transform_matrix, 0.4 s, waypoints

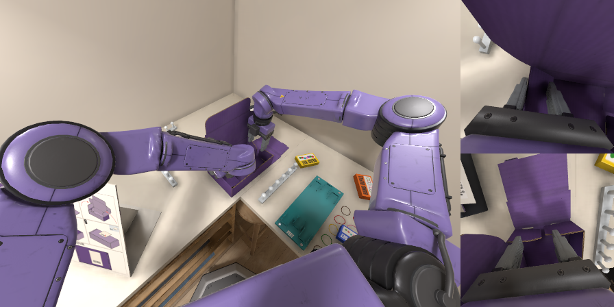R 553 -284 76, 2 0 -100, -91 -41 -2, 60. L 489 -87 69, 54 23 -81, 40 -92 1, 40. Base. Head -18 50. Camera 120 -23 592, 61 -20 -77, -31 -95 0
right matrix: 0.408 -0.913 0.020 0.553 -0.913 -0.408 0.004 -0.284 0.004 -0.020 -1.000 0.076; gripper: 0.060
left matrix: 0.739 0.399 0.543 0.489 0.328 -0.917 0.226 -0.087 0.588 0.011 -0.809 0.069; gripper: 0.040
base: 0.000 0.000 0.000
head: -0.314 0.874

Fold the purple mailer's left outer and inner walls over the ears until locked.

right matrix: 0.408 -0.913 0.002 0.552 -0.913 -0.408 0.000 -0.286 0.001 -0.001 -1.000 0.065
left matrix: 0.751 0.399 0.526 0.486 0.314 -0.917 0.247 -0.076 0.581 -0.020 -0.814 0.038
head: -0.315 0.875
